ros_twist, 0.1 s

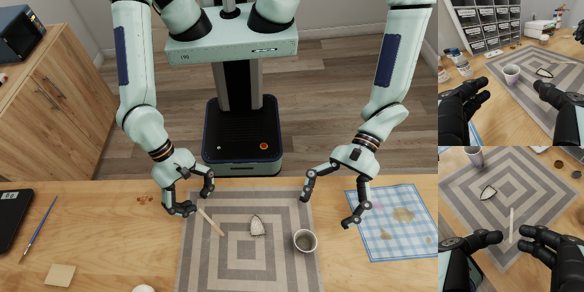R 773 -77 90, 33 33 -88, 70 -71 0, 26, tips 0 -26 158, 15 23 160, -15 23 160. L 787 260 86, 72 -54 -44, -60 -80 0, 89, tips 0 57 177, 15 -55 178, -15 -55 178. Camera 1044 85 744, -57 -14 -81, -5 99 -14

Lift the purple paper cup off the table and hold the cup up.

right_twist: {linear: {x: 0.034, y: 0.064, z: -0.061}, angular: {x: 0.00, y: 0.00, z: 0.00}}
right_gripper: {position: 0.027}
right_thumb: {thumb_x: 0.000, thumb_y: 0.019, thumb_z: 0.001}
right_index: {index_x: 0.000, index_y: 0.000, index_z: 0.000}
right_middle: {middle_x: 0.000, middle_y: 0.000, middle_z: 0.000}
left_twist: {linear: {x: 0.000, y: 0.000, z: 0.000}, angular: {x: 0.00, y: 0.00, z: 0.00}}
left_gripper: {position: 0.089}
left_thumb: {thumb_x: 0.000, thumb_y: 0.000, thumb_z: 0.000}
left_index: {index_x: 0.000, index_y: 0.000, index_z: 0.000}
left_middle: {middle_x: 0.000, middle_y: 0.000, middle_z: 0.000}
